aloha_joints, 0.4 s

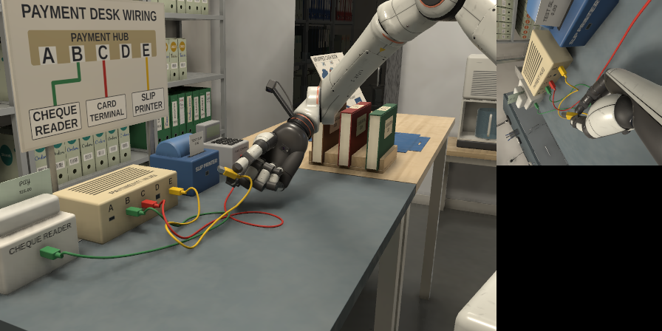R joints 19 47 83 26 100 -18, 653 65 960, -30 95 4, 47 18 -87, 0, tips 23 63 175, 22 90 178, 10 64 89, -14 61 79, -31 60 72. Torso joints 490. Base. Camera 21 728 1223, 65 -71 -27, -74 -68 0
[0.340, 0.817, 1.448, 0.460, 1.742, -0.313, 0.00, 0.023, 0.063, 0.175, 0.022, 0.090, 0.178, 0.010, 0.064, 0.089, -0.014, 0.061, 0.079, -0.031, 0.060, 0.072, 0.490, 0.000, 0.000, 0.000]

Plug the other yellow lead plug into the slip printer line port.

[0.379, 0.796, 1.437, 0.468, 1.662, 0.021, 0.00, 0.025, 0.083, 0.167, 0.026, 0.068, 0.170, 0.010, 0.064, 0.089, -0.015, 0.061, 0.079, -0.030, 0.059, 0.072, 0.490, 0.000, 0.000, 0.000]
